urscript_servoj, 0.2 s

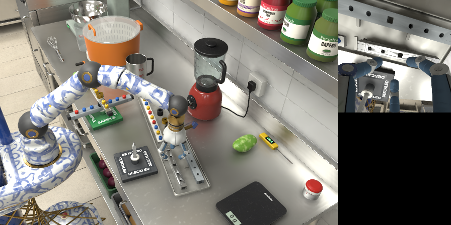R joints 19 44 -32 69 24 77 68, 511 -320 94, -1 5 -100, -46 -89 -4, 51, tips 0 -34 146, 29 17 147, -29 17 147. Torso joints 521. Base. Camera 27 -1113 1107, 38 65 -65, 87 -49 2
servoj([0.3239, 0.7615, -0.5567, 1.1960, 0.4130, 1.3355, 1.1812])
rq_move(163)
set_thumb([0.000, -0.034, 0.146])
set_index([0.029, 0.017, 0.147])
set_middle([-0.029, 0.017, 0.147])
set_torso([0.521])
set_base([0.000, 0.000, 0.0000])

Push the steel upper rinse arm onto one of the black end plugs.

servoj([0.3205, 0.8015, -0.5781, 1.1802, 0.4536, 1.3200, 1.3293])
set_thumb([0.000, -0.034, 0.147])
set_base([0.000, 0.000, -0.0004])
